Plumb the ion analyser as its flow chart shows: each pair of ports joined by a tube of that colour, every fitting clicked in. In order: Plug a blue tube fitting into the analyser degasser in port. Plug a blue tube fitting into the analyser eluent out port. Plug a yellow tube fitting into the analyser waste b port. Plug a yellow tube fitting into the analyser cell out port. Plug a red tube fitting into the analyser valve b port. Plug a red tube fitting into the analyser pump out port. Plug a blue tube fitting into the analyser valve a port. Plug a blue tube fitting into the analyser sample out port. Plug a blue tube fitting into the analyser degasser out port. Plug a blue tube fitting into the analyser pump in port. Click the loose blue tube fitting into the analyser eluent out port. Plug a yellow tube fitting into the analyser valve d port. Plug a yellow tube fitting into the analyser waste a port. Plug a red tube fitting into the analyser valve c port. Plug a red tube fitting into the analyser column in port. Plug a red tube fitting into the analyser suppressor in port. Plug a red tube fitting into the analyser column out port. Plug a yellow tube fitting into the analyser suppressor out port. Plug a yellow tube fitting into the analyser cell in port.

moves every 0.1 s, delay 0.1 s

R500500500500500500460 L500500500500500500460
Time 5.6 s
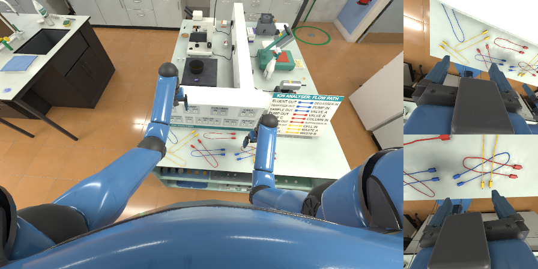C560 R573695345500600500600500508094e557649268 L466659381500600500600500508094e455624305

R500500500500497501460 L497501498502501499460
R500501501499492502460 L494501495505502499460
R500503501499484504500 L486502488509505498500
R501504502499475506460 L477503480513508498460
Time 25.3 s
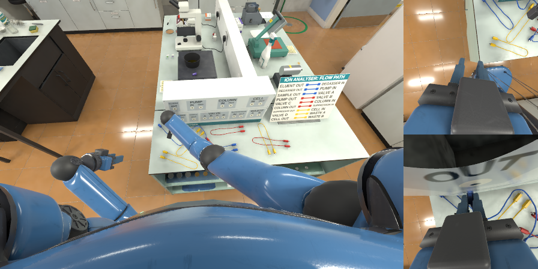C560 R457695386496587549600500508015e510625299 L404662314511587549598500478029e448651239

R500498497
hold
R501498498500500500500
hold
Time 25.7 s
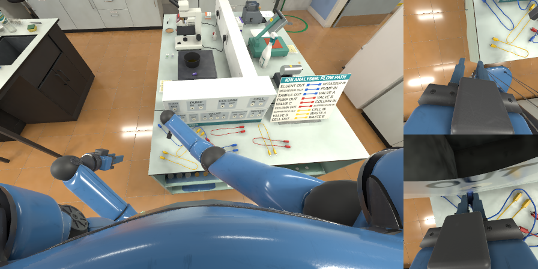C560 R458695384496587549600500508015e511626296 L404662313511587548598500478029e448651237

R500498498500500500514
hold
hold
hold
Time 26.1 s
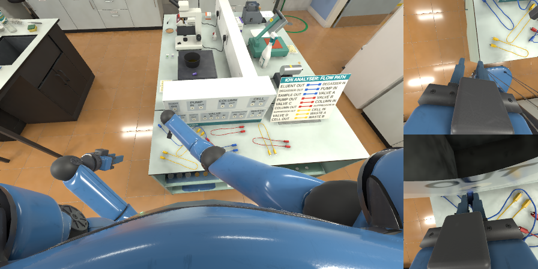C560 R458695385496587549600501508015e511626297 L404662313511587548598500478029e448651237

hold
hold
R500500499
R501495494
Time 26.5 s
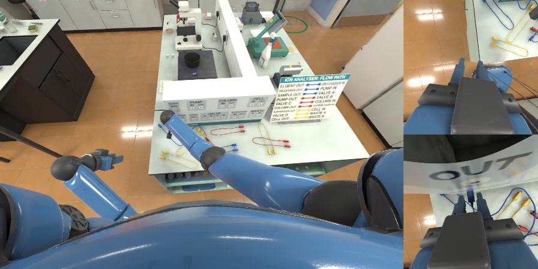C560 R458694385496587549600501508029e511626297 L404662314511587548598500478029e448651238

R502488485
R507486477497493497500
R513489472493484494500
R517494472491475493500
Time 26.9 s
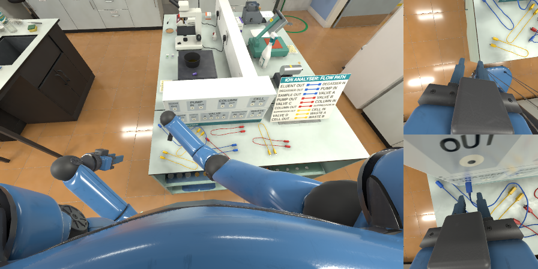C560 R460690377495589546599498516029e515632291 L404662313511587548598500478029e448651238

R520499475490469492500
R522502478489466493500
R521504479490464494500
R521505481491464496500
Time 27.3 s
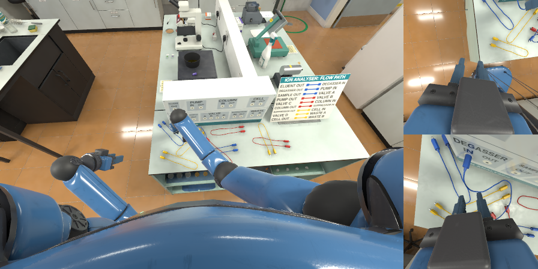C560 R468689366487595527580494559029e523638287 L404662313511587548598500478029e448651238

R521505481492464498500
R521505482493463500500
R521505482493463501500
R520505484494464503500
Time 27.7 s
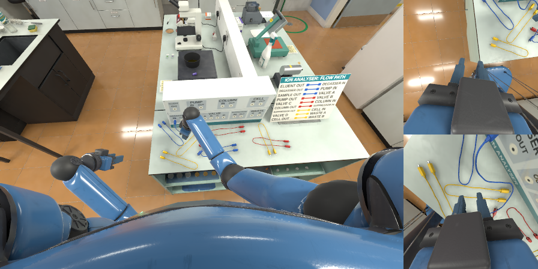C560 R478692358479598507536501593029e530641285 L404662313511587548598500478029e448651238

R520506484495464505500
R520507483495464507500
R520507484496465509500
R520509484497465511500
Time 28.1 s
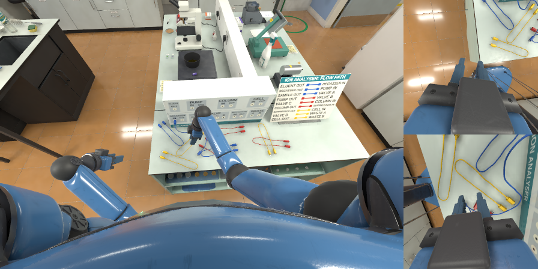C560 R486694350473595486482509598029e535642286 L404662313511587548598500478029e448651238

R520511484497465512500
R518513486498469512500
R515515489498474512500
R511514491498481509500
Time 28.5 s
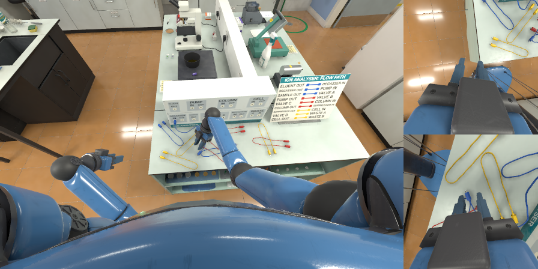C560 R495700344467589468436504577029e539642287 L404662313511587548598500478029e448651238

R507511495499489506500
R503507498500495503500
R501503499
hold
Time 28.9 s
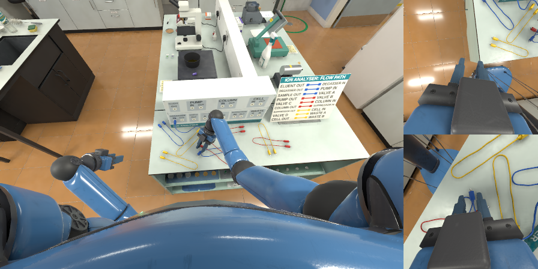C560 R497704342465585461425500566029e541641289 L404662313511587548598500478029e448651238

hold
R498510498500499499500
R496519497501498499500
R496520498
R499516500
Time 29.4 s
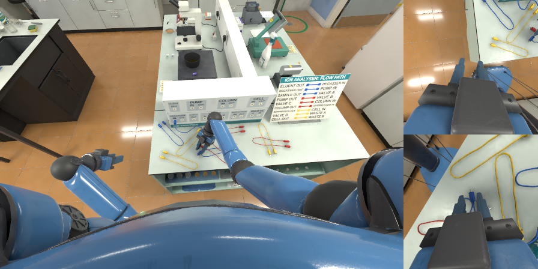C560 R496710341467586461424500565029e539640290 L404662313511587548598500478029e448651238

R500510500500500500500
R500505500
hold
hold
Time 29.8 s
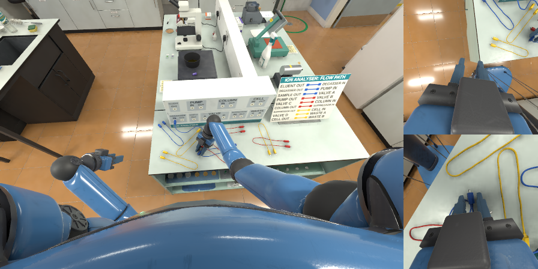C560 R496714341467586461424500565029e539640291 L404662313511587548598500478029e448651238

R501499500500500500472
hold
R500500500
hold
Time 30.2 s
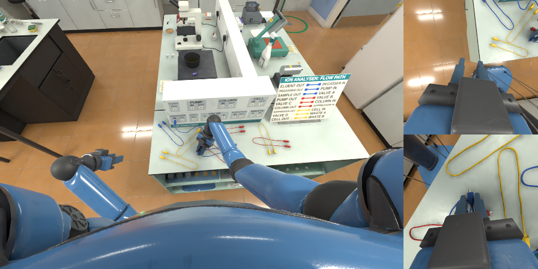C560 R496714341467586461424500565015e539640291 L404662313511587548598500478029e448651238

hold
hold
R500498500
R500485500
R500473499
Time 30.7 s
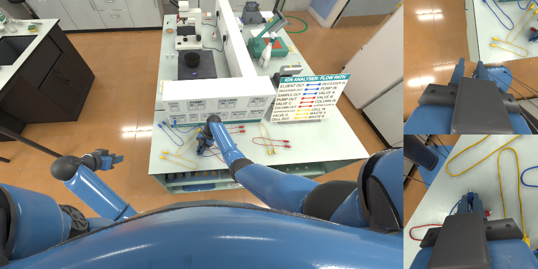C560 R496713341467586461424500565014e539640291 L404662313511587548598500478029e448651238

R500479499
hold
hold
hold
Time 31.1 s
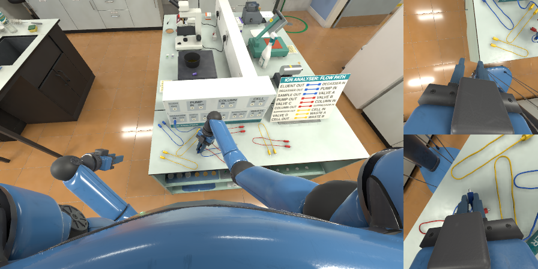C560 R496706341467586461424500565014e540641289 L404662313511587548598500478029e448651238

hold
hold
R497497502501505498500
R494494505502510495500
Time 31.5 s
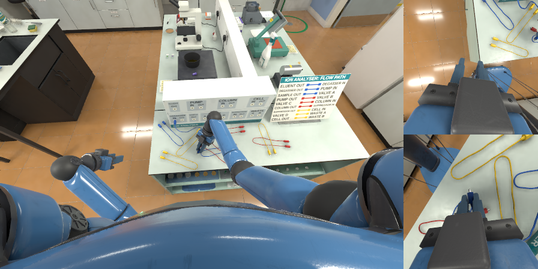C560 R496706341467586461424500565014e540641289 L404662313511587548598500478029e448651238

R490490508503518491500
R485487511504525488500
R483485513505530488500
R483484514506532489500
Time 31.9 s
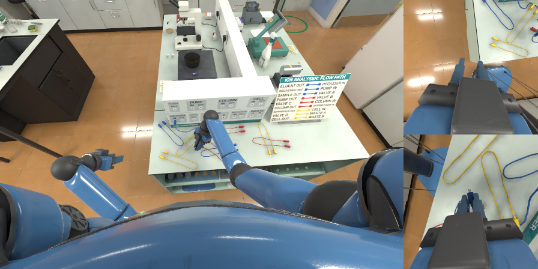C560 R491701345470592476449506586014e538643285 L404662313511587548598500478029e448651238

R483483514506533491500
R483482514506534493500
R483482515506534496500
R484481515507534497500
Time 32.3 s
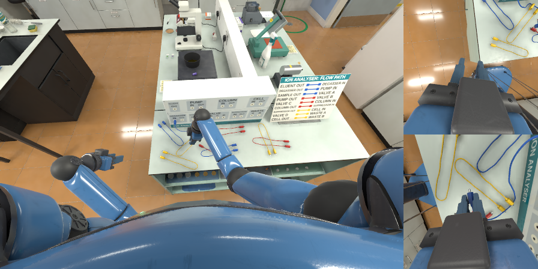C560 R484694351476597496492502600014e535643282 L404662313511587548598500478029e448651238

R484481515507535499500
R483481515508535501500
R483480515508534503500
R484479515509533504500
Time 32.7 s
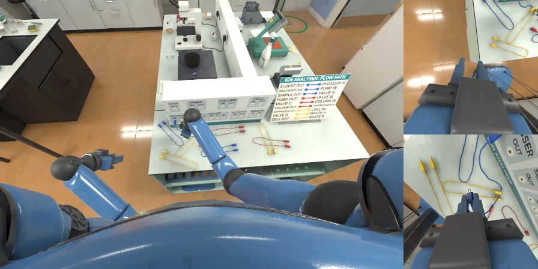C560 R477686358481596519543491590014e532643281 L404662313511587548598500478029e448651238

R484480516509533506500
R484480517509533508500
R484479520510533510500
R484478522511531511500
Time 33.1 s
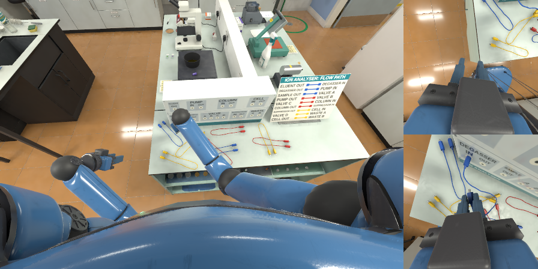C560 R470677365488591539582487556014e526641281 L404662313511587548598500478029e448651238

R485480523510527511500
R487483524509523510500
R491488521507516507500
R495493516504508504500
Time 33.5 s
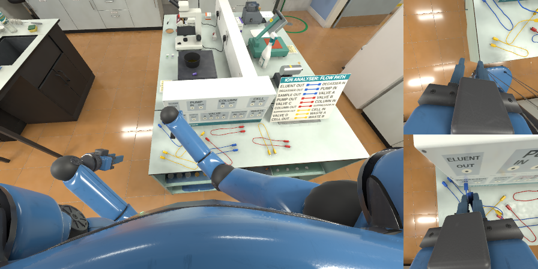C560 R463669375494582556599496515014e520637285 L404662313511587548598500478029e448651238

R498497508502503502500
hold
R501500500
hold
